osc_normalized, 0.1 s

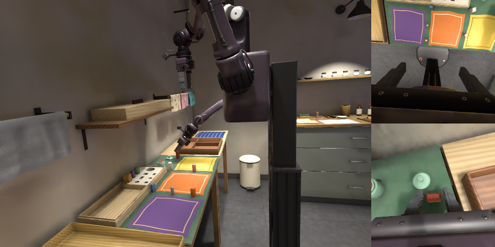R 544 -462 70, 63 -9 -77, -15 -99 0, 41. L 307 19 527, 0 0 -100, 0 -100 0, 110. Base. Camera 39 978 519, 28 -95 -17, -96 -27 -7

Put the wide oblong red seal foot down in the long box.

[-0.002, 0.001, -0.033, 0.000, 0.000, 0.000, 0.25, 0.002, 0.002, -0.001, 0.000, 0.000, 0.000, -1.00, 0.000, 0.000, 0.000]
